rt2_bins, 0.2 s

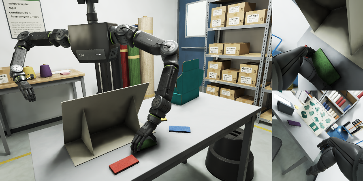R 324 -320 962, 6 12 -99, 42 90 14, 73, tips 13 -3 105, 17 82 106, 3 82 105, -10 82 102, -23 82 89. L 435 399 810, 7 6 -100, -69 72 -1, 81, tips 14 19 98, 18 -99 99, 3 -99 101, -10 -98 97, -24 -88 85. Base. Camera 1096 575 1281, -92 -28 -29, -28 96 -5

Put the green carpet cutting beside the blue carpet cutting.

0 128 128 128 128 128 128 25 128 128 128 128 128 128 128 128 128 128 128 128 128 128 128 127 128 146 128 128 128 0 127 129 128 128 129 129 128 128 128 128 129 129 128 128 128 128 128 128
